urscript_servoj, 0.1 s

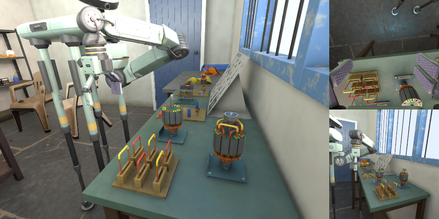R joints -8 112 62 121 57 101 59, 398 -298 170, 0 0 -100, 0 100 0, 120. Torso joints 584. Base. Camera 823 -716 341, -40 84 -37, 91 41 -5
servoj([-0.1430, 1.9469, 1.0824, 2.1131, 0.9894, 1.7553, 1.0218])
rq_move(0)
set_torso([0.584])
set_base([0.000, 0.000, 0.0000])

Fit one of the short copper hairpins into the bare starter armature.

servoj([-0.1527, 1.9426, 1.0943, 2.0931, 1.0022, 1.7598, 1.0286])
rq_move(85)
